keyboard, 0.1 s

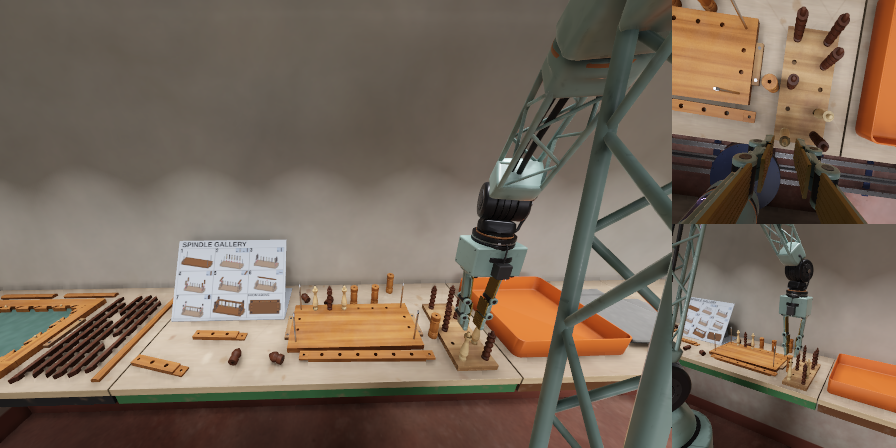R 379 464 497, 0 100 0, 100 0 3, 32. Base. Head -21 20. Camera 1482, 0 34 94, 100 0 0

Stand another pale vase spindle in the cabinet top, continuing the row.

> f5
